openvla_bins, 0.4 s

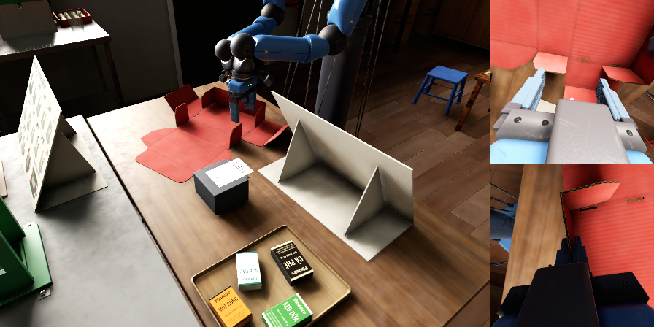R 18 -227 1290, 41 85 32, -56 51 -65, 7. L -6 -173 1120, 0 78 63, 56 -52 64, 85. Base. Camera 676, 0 -78 -63

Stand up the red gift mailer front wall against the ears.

128 128 128 128 128 128 0 110 144 109 128 128 128 231 128 128 128
